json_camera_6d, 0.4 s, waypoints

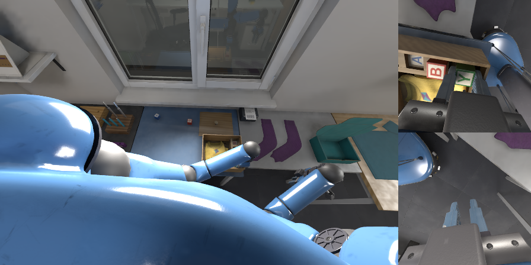R 509 265 713, 0 48 88, 75 -58 32, 22. L 237 184 798, 0 48 88, -5 88 -48, 33. Base. Camera 874, 0 -48 -88
{"right": {"position": [0.509, 0.265, 0.713], "rotation": [-0.657, -0.661, 0.363, 0.753, -0.576, 0.316], "gripper": 0.022}, "left": {"position": [0.237, 0.184, 0.798], "rotation": [0.999, 0.044, -0.024, -0.050, 0.877, -0.478], "gripper": 0.033}, "base": [0.000, 0.000, 0.000]}

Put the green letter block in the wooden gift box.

{"right": {"position": [0.509, 0.265, 0.713], "rotation": [-0.658, -0.660, 0.363, 0.753, -0.576, 0.316], "gripper": 0.022}, "left": {"position": [0.237, 0.187, 0.803], "rotation": [0.999, 0.044, -0.025, -0.050, 0.877, -0.478], "gripper": 0.025}, "base": [0.000, 0.000, 0.000]}
